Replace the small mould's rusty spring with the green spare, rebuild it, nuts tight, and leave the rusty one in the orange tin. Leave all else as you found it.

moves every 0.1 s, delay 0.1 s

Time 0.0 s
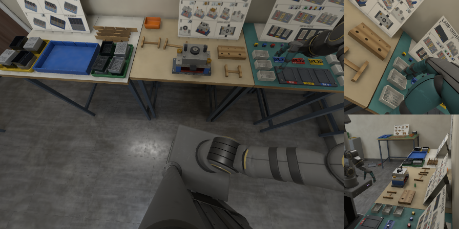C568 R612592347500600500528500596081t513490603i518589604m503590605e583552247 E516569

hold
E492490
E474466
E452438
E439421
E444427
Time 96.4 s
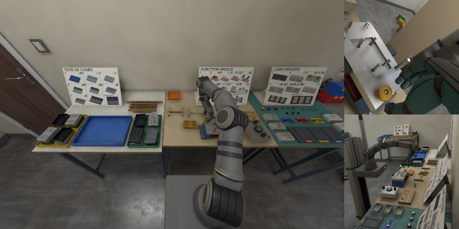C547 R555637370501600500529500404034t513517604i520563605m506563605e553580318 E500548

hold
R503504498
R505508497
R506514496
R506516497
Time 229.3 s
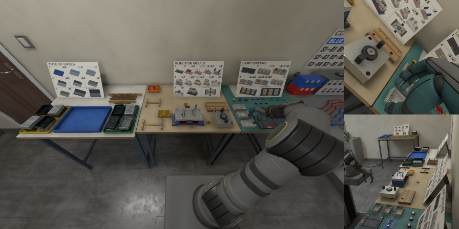C547 R614625356500600500500500600031t513517604i520561606m505561606e560553280 E500548

B531561500
B530558501
B528553501
B524547500
B520540500
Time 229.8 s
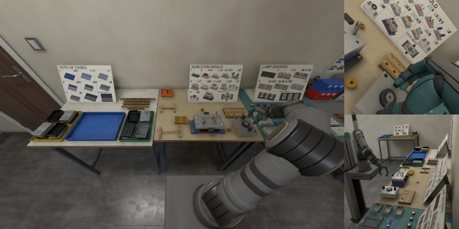C547 R614625355500600500500500600031t513517604i520561606m505561606e562553279 E500548

B516532500
B512523500
B507514500
hold
hold
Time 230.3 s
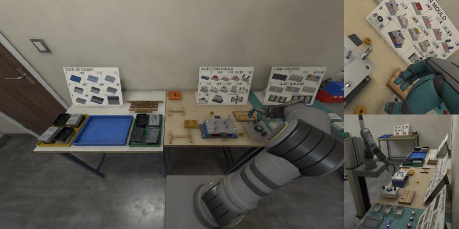C547 R614625355501600500500500600031t513517604i520561606m505561606e564553278 E500548

hold
hold
hold
R501505500t500497501i500503500m500503500
R502511500
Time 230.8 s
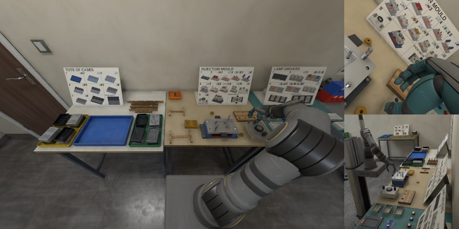C547 R614625356500600500500500600032t513517604i520562606m505562606e564553278 E500548

R504524499t500498500
R506535499
R508548497
R509556497
R509555497
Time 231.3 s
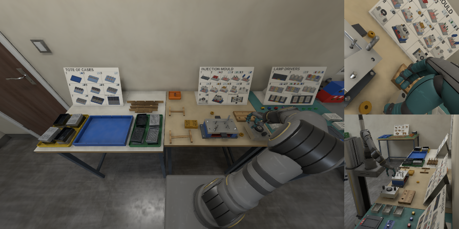C547 R616639355500600500500500600037t513515604i520564606m505564606e570557281 E500548

R508549498
R506535498
R503523499
R502511499
hold
